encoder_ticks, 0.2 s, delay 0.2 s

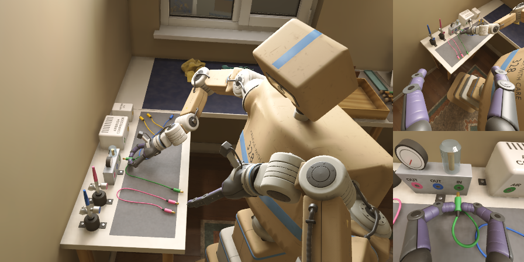R joints 28 66 -73 118 23 -61 164, 442 -402 32, 77 -21 -60, -26 -96 0, 7, tips 0 -13 129, 0 11 130. L joints 109 41 -41 142 -78 26 -114, 269 87 388, 24 -66 -71, -85 -50 18, 126, tips 0 75 146, 0 -74 147. Torso joints 484. Base. Camera 471 553 945, -24 -74 -63, -96 26 6
2366,2800,1218,3396,2308,1359,3920,7,0,-13,129,0,11,130,3287,2514,1578,3660,1160,2342,748,126,0,75,146,0,-74,147,484,0,0,2048

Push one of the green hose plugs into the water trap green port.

2367,2792,1217,3390,2320,1354,3911,0,0,4,117,0,-18,106,3287,2514,1578,3660,1160,2342,748,126,0,75,146,0,-74,147,484,0,0,2048
